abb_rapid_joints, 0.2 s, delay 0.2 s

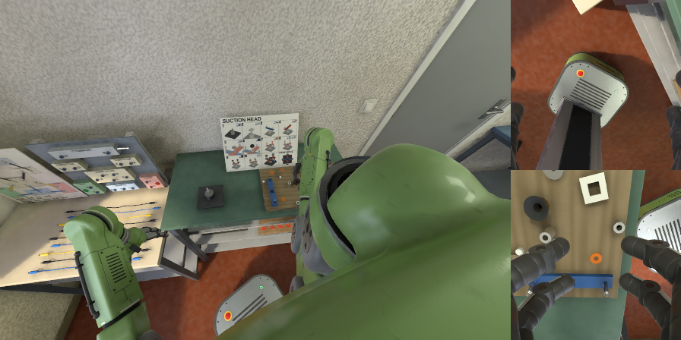R joints 47 -34 88 58 121 147 -81, 326 -459 157, 0 1 -100, -90 43 0, 41, tips 18 -29 147, 18 29 146, -18 29 146, -18 -29 146. L joints -1 -36 87 59 125 141 -115, 435 190 137, 0 0 -100, 48 -88 0, 126, tips 18 74 147, 18 -74 147, -18 -74 147, -18 74 147. Torso joints 800. Base. Head -35 52. Camera 94 -44 791, 51 -36 -78, -57 -82 0
T_ROB_R: MoveAbsJ [47.1,-34.0,88.2,57.8,121.0,147.1,-81.1], vmax, fine, tool0;
T_ROB_R: g_MoveTo 41.4;
T_ROB_R: Set_thumb [18.4,-28.7,146.6];
T_ROB_R: Set_index [18.4,28.7,146.3];
T_ROB_R: Set_middle [-18.4,28.7,146.3];
T_ROB_R: Set_ring [-18.4,-28.7,146.3];
T_ROB_L: MoveAbsJ [-1.1,-35.9,86.6,58.7,125.4,140.9,-114.8], vmax, fine, tool0;
T_ROB_L: g_MoveTo 126.1;
T_ROB_L: Set_thumb [18.4,74.0,146.6];
T_ROB_L: Set_index [18.4,-74.1,146.5];
T_ROB_L: Set_middle [-18.4,-74.1,146.5];
T_ROB_L: Set_ring [-18.4,74.1,146.5];
Set_torso [800.5];
Set_base [0.0,0.0,0.0];
Set_head [-34.9,51.6];

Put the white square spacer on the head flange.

T_ROB_R: MoveAbsJ [50.4,-29.5,87.0,54.6,121.4,146.1,-94.8], vmax, fine, tool0;
T_ROB_R: Set_thumb [18.4,-28.5,146.4];
T_ROB_R: Set_index [18.4,29.0,146.4];
T_ROB_R: Set_middle [-18.4,29.0,146.4];
T_ROB_R: Set_ring [-18.4,-29.0,146.4];
T_ROB_L: MoveAbsJ [-1.1,-36.1,86.7,58.7,125.4,140.9,-114.8], vmax, fine, tool0;
